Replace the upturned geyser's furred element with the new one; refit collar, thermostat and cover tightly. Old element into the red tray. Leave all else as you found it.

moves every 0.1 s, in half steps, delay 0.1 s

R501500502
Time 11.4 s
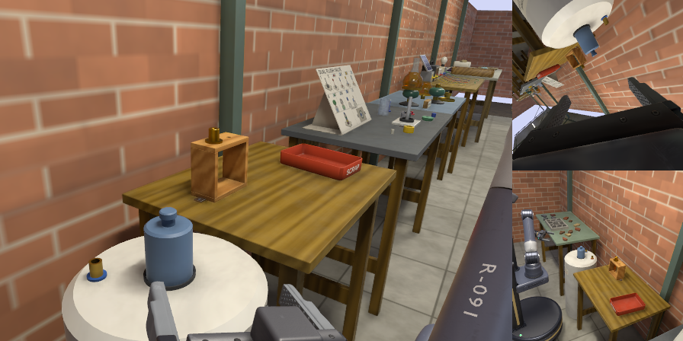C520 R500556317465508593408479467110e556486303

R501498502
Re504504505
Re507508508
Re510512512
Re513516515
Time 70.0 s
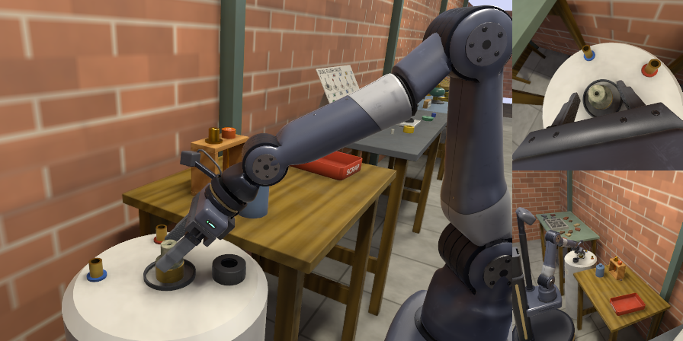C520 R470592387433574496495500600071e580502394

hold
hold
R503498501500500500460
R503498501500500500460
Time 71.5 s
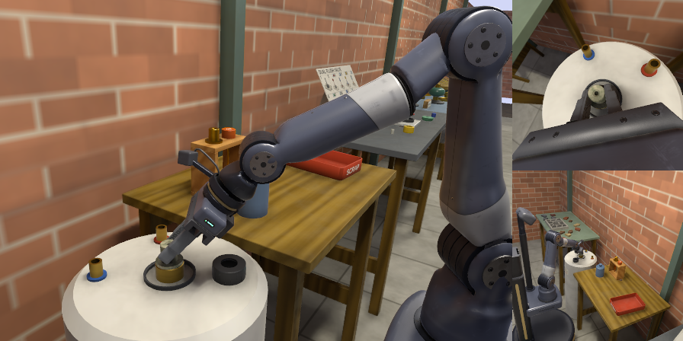C520 R470592387435576496495500600027e580502394

R503392501
R514388501
R504398500
R500410500
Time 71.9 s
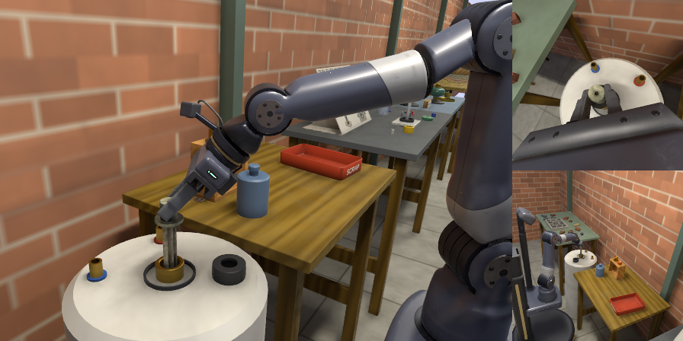C520 R470569387433574496494500600027e589500394

R498420501
R501440502
R501470502
R501492502
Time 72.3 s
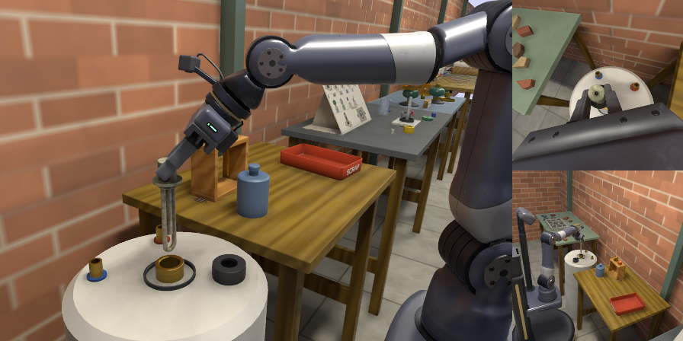C520 R470555387433574496494500600027e593499394

hold
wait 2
R527490533487520498500
R555484566475542496500
R567480580471550498500
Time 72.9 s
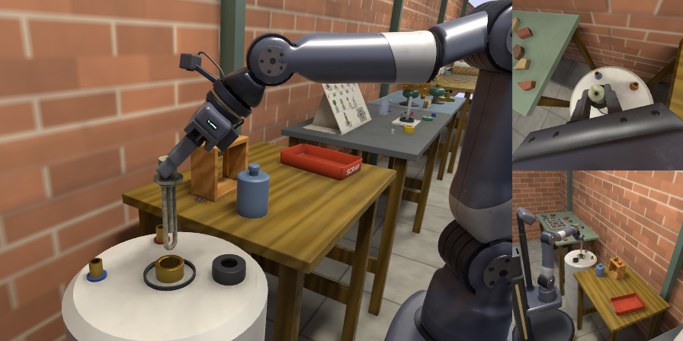C520 R472554390434575497500504600027e595499395

R563484577473548497500
R562484575473550497500
R561484574471550498500
R559482575472550499500
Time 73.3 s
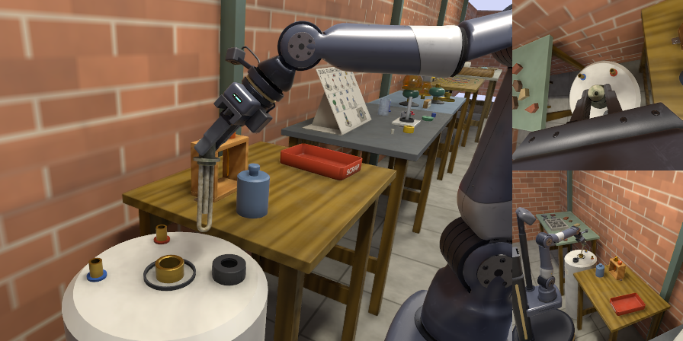C520 R485551407436577505536524590027e607498395

R559482575472552499500
R557484571473550501500
R559484570474550503500
R559484570474552503500
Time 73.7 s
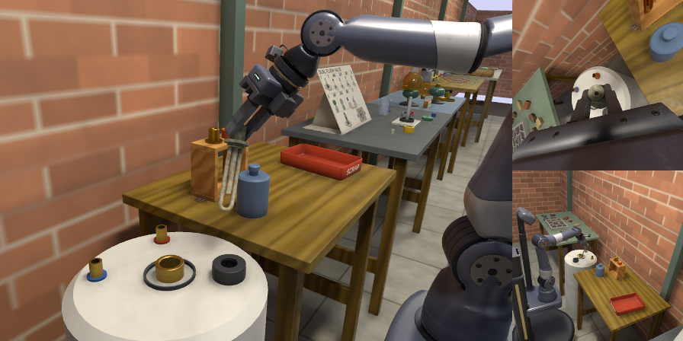C520 R498548422440579512566540564027e614498393

R555486568475552505500
R554488569473552506500
R555488570474552507500
R554490569476550506500
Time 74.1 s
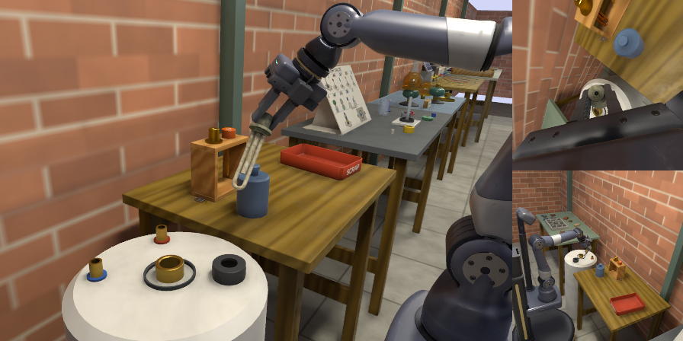C520 R510545437444580519582551525027e619498390

R553492567477550508500
R550492566478550510500
R551494568476552511500
R553496571477552513500
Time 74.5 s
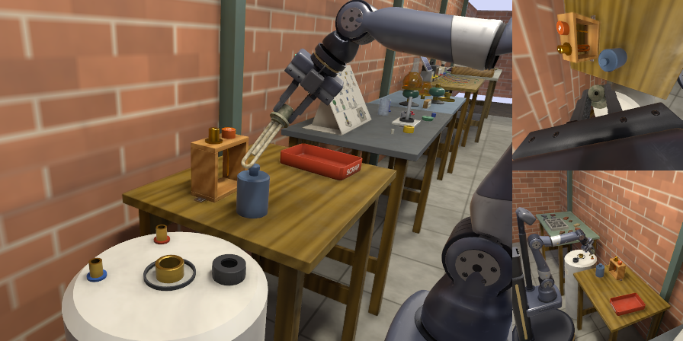C520 R521543452448581525581557484027e619499387

R555500575479552512500
R557502578482552512500
R558504580482552512500
R556504581481550515500
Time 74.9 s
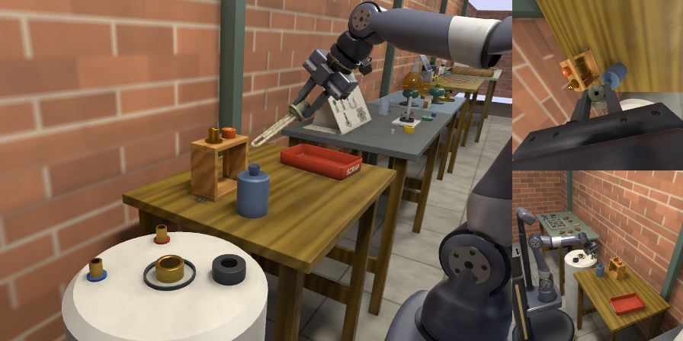C520 R533544468452582532561557446027e616498386

R558508585482552517500
R559512586484552516500
R558514589482552517500
R558514589484550520500
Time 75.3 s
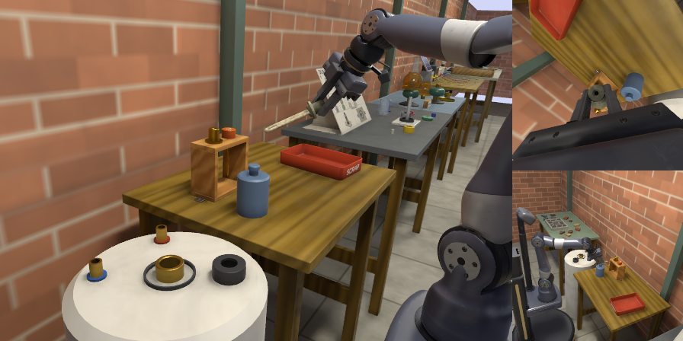C520 R545546487456582538528553420027e611498390

R559516591486550519500
R559516591487550521500
R558518589487548521500
R559520591487548523500
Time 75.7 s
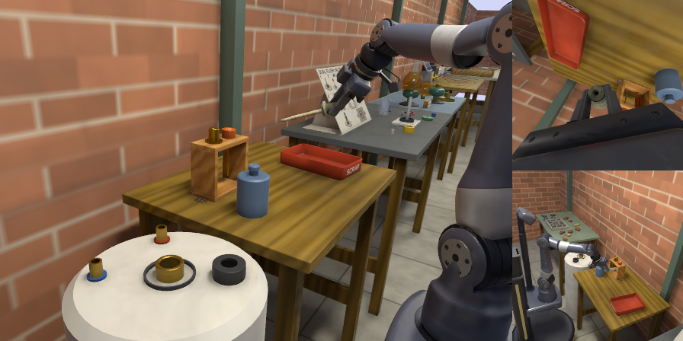C520 R557550506460581544489543410027e606498400

R556524590487548523500
R549540585487548526500
R541556578488544527500
R527574565490540528500
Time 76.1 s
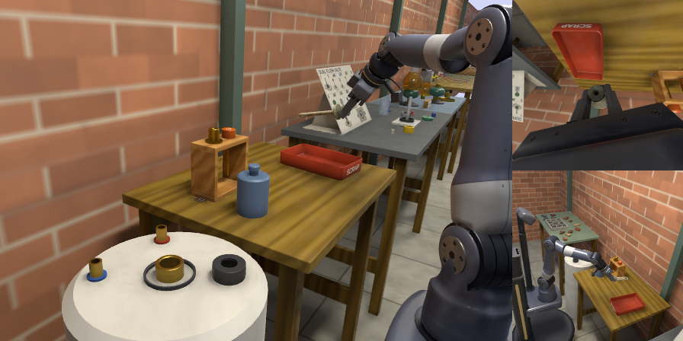C520 R569556526464579549450528418027e605500414

R515586551489536526500
R502598538489534526500
R497594527490528524500
R494568515495518516500
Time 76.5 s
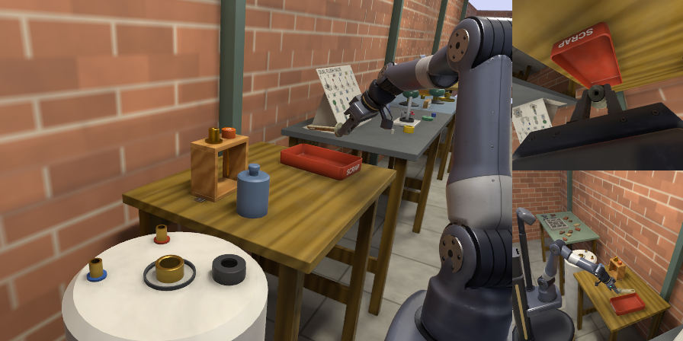C520 R573575538463576552425508434027e605504427

R497534506498508508500
R497510499
R499500498501500502500
hold
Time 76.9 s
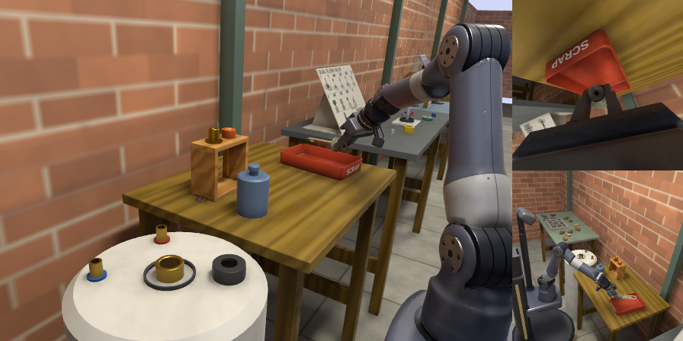C520 R573585541462576553419500441027e604506433

R499496498
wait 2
R499496498
R498496496
hold
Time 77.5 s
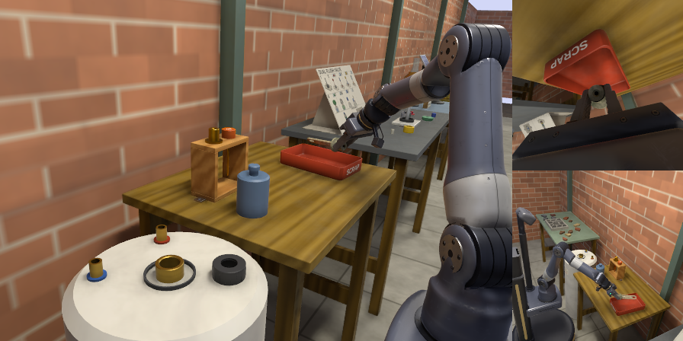C520 R572585540461575553419500441027e604506433

hold
R500496500
hold
R497512506
R494542519501496502500
R493564524501492502500
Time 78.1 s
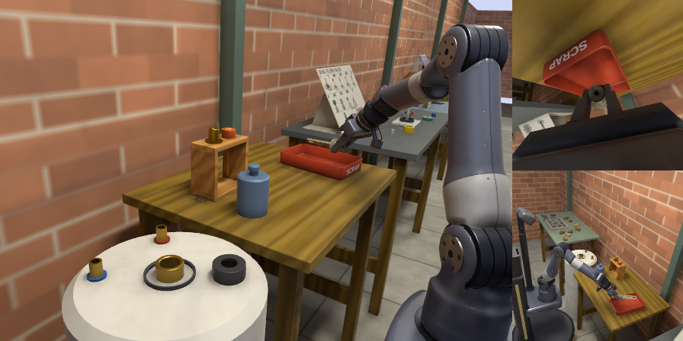C520 R572587541461575553420500441027e604506433

R496572518
R498562508502498499500
R498540501
R499516498
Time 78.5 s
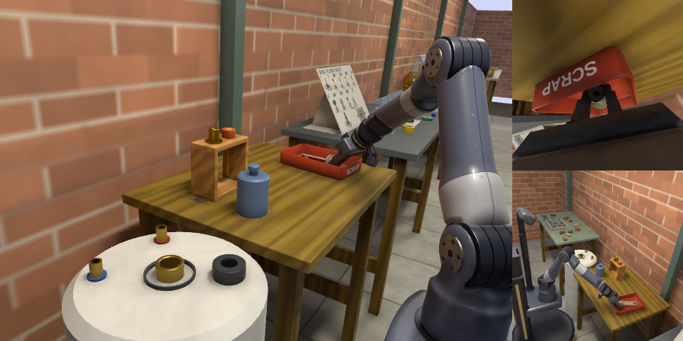C520 R571602545459575552422500438027e603512443

hold
R501506497
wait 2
R501504497497500499518
R501500497
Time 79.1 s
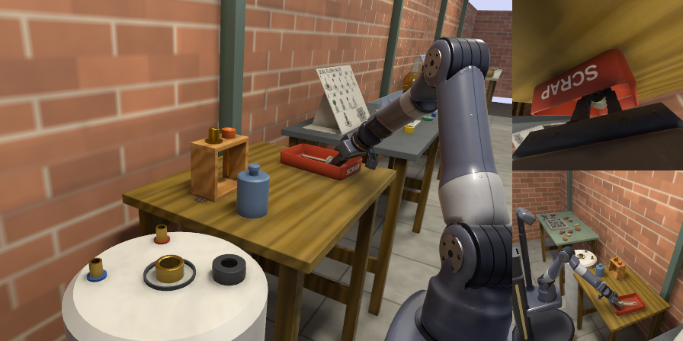C520 R571602545459574553422501438027e603512444

R501498497
hold
hold
hold
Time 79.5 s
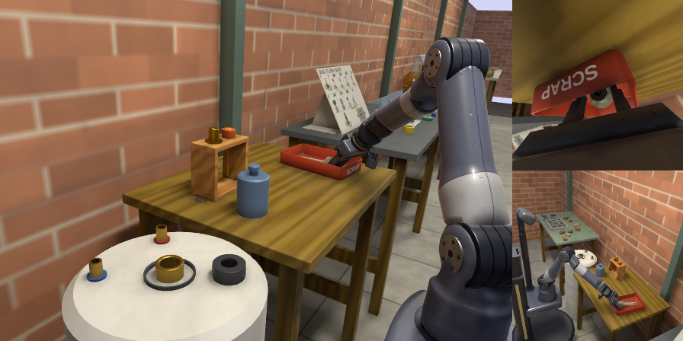C520 R571602545459575552422500438045e603512444

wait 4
R502500499
hold
hold
hold
R498456496500498500500
R491416491501494497500
R480416481505482488500
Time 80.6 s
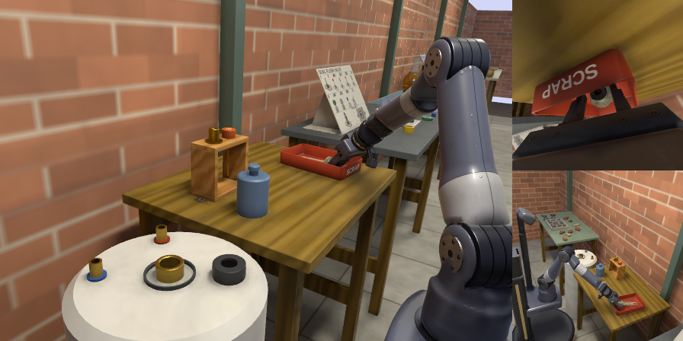C520 R571599545459575551422500437045e603511443

R467442470511468478500
R459458463515458473500
R455462461515456473500
R455464459515454473500
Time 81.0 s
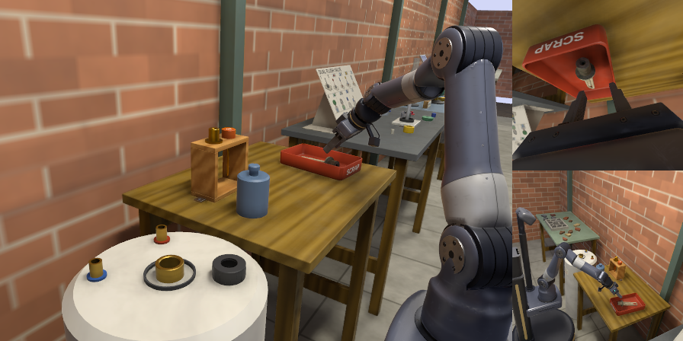C520 R564585539459577548438515423045e602507434

R455464461515454473500
R455464461517456472500
R455464461518456474500
R455464459518454474500
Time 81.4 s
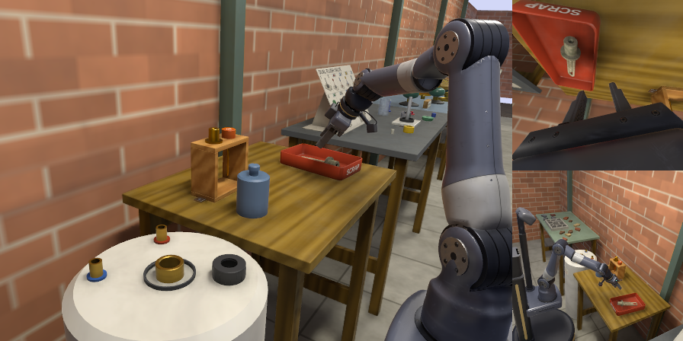C520 R555577530460580544472535411045e600504427

R455466461516456475500
R456468462519456476500
R455468463519456476500
R452470463519454476500
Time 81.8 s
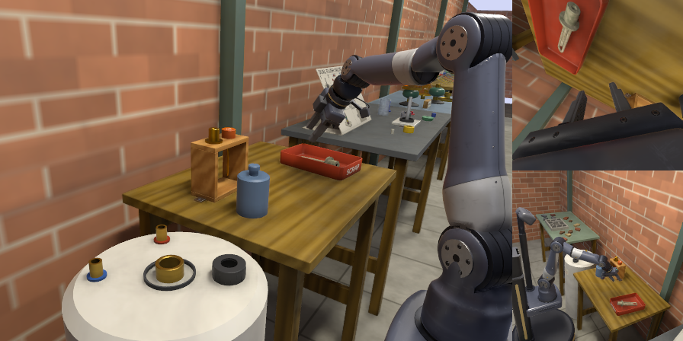C520 R545570522461582542510549414045e598502421

R452474463520454478500
R452474463521454479500
R453478464521456479500
R452482467521456479500
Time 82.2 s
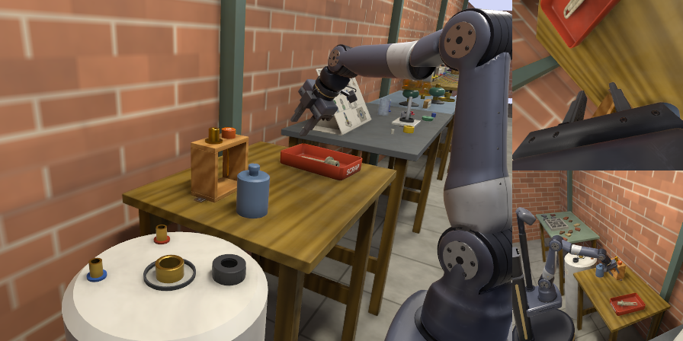C520 R534564514461582541547556432045e597501416

R453484469522456479500
R454486470523456480500
R454488470523454480500
R454490470523456480500
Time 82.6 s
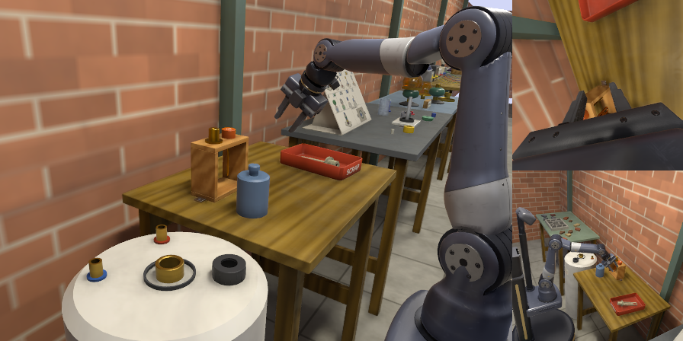C520 R524561507460582542574556463045e595500414

R451492470526456481500
R450494471527456483500
R451496472525456484500
R449498473525456484500
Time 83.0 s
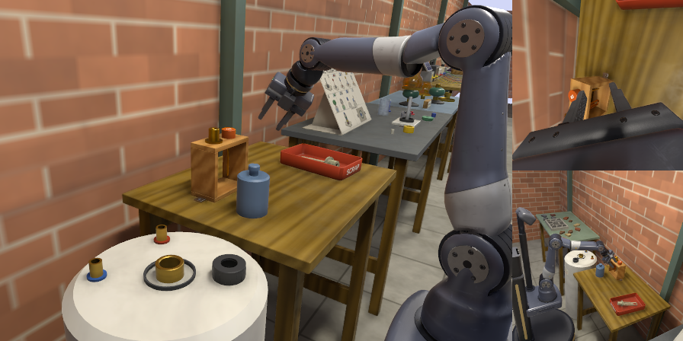C520 R513559500457579543588547500045e594500412

R448498472527456483500
R448498472527456483500
R448496472528456485500
R448496472529456486500
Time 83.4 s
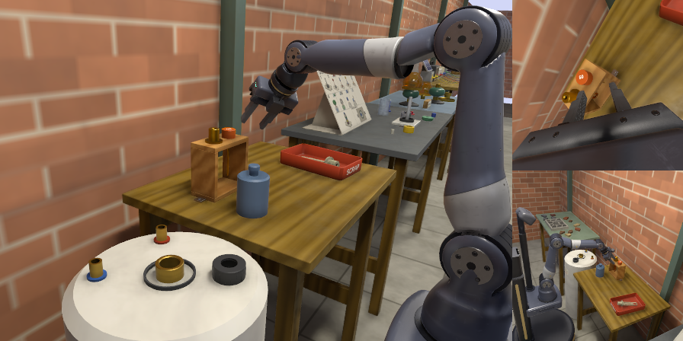C520 R502559494453576544587532538045e591501411

R450498471527456487500
R447498470529456486500
R448498472527458487500
R463498479520470491500
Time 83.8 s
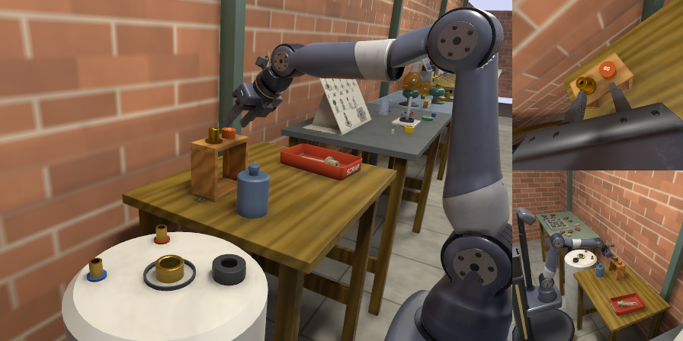C520 R490558488446572543571511570045e588501411

R480498488511482496500
R493498495506492499500
R499498498
R502498499500498500500
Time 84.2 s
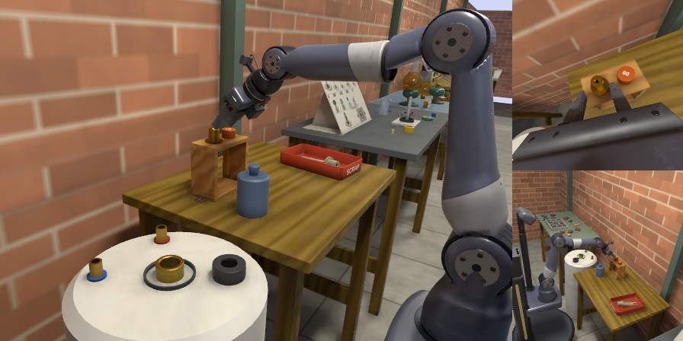C520 R484558485442570542559500581045e586502411

hold
hold
hold
hold
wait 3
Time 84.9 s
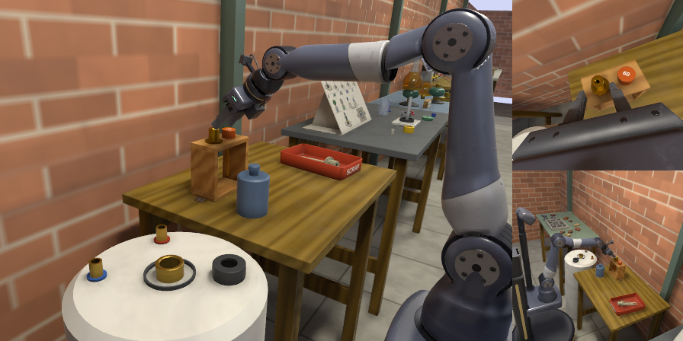C520 R484558485442570542558500581045e586502411

R491514509
R479528521500502500500
R474534523
R477530520
R481522515
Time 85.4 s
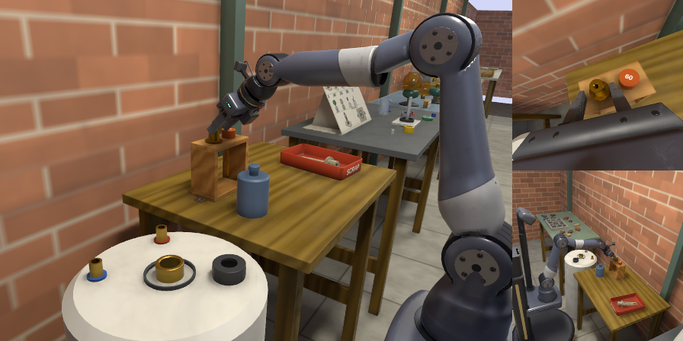C520 R481563488443570542559500581045e581504415

R488514511
R496506505
hold
hold
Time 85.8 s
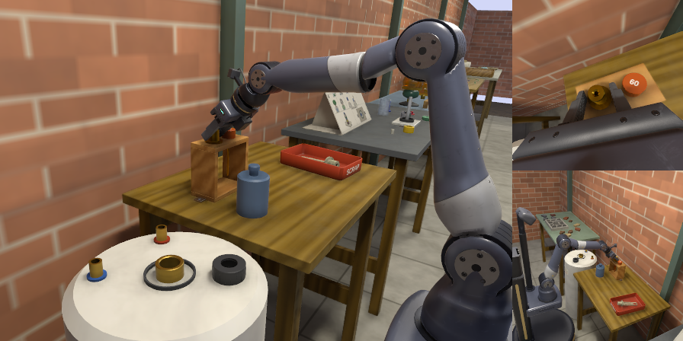C520 R477567490442570542559500581045e578506417

R502498499500500500460
R502498499500500500460
R503498501500500500460
hold
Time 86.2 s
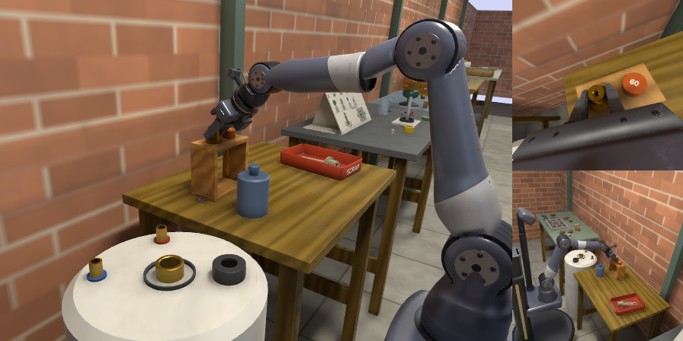C520 R478567490443570542559500581028e578506417

hold
hold
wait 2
R502456499
R502414499
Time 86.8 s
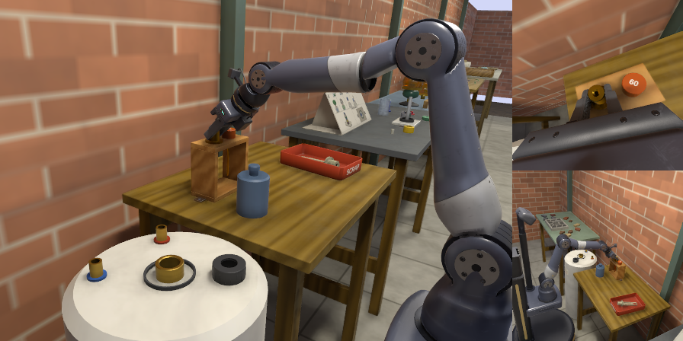C520 R478567490443571542559500581027e578506417

R502392499
R502396499
R502394499
R502398495
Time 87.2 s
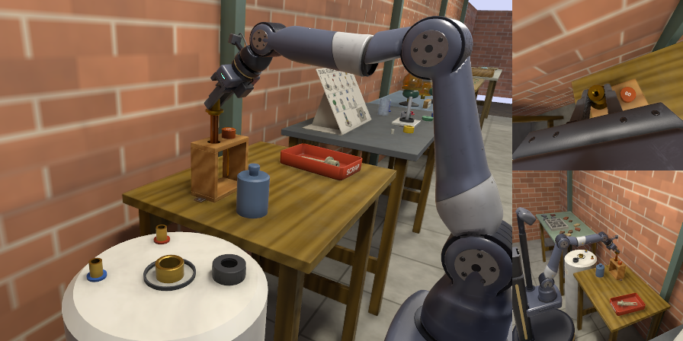C520 R478544490443571542559500581027e580505416

R500418470501496502500
R495440441501490502500
R493466413501486502500
R493490396500482500500
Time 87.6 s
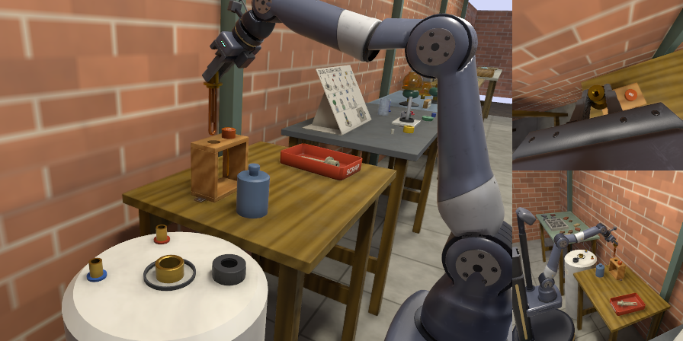C520 R477529482440570539555500584027e581504414

R494504389500480500500
R492512390500480500500
R491522393500480500500
R492528395498480501500
